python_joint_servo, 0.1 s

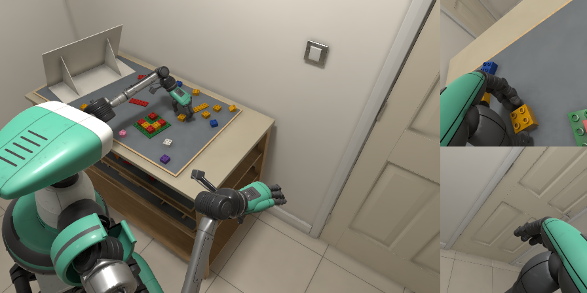R joints 136 92 -83 122 -96 79 -149, 469 -356 330, 27 0 -96, 96 1 27, 96, tips 15 -12 123, 21 106 124, 4 106 125, -13 107 122, -28 104 102. L joints 77 40 -38 43 86 -86 -71, 648 371 36, 0 0 -100, -46 89 0, 39, tips 15 -20 124, 24 -73 125, 7 -74 125, -10 -40 66, -22 -39 60. Torso joints 174. Base. Camera 100 -685 1071, 41 55 -73, 82 -57 2
right.servo_j([2.366, 1.599, -1.452, 2.132, -1.676, 1.372, -2.609])
right.gripper.move(0.096)
right.move_thumb(0.015, -0.012, 0.123)
right.move_index(0.021, 0.106, 0.124)
right.move_middle(0.004, 0.106, 0.125)
right.move_ring(-0.013, 0.107, 0.122)
right.move_little(-0.028, 0.104, 0.102)
left.servo_j([1.348, 0.702, -0.655, 0.745, 1.499, -1.493, -1.237])
left.gripper.move(0.039)
left.move_thumb(0.015, -0.020, 0.124)
left.move_index(0.024, -0.073, 0.125)
left.move_middle(0.007, -0.074, 0.125)
left.move_ring(-0.010, -0.040, 0.066)
left.move_little(-0.022, -0.039, 0.060)
torso.move(0.174)
base.move(0.000, 0.000, 0.000)

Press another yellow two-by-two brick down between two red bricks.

left.servo_j([1.340, 0.702, -0.653, 0.745, 1.499, -1.487, -1.243])
left.gripper.move(0.030)
left.move_thumb(0.015, -0.024, 0.124)
left.move_index(0.024, -0.068, 0.125)
left.move_middle(0.007, -0.069, 0.125)
left.move_little(-0.021, -0.039, 0.060)
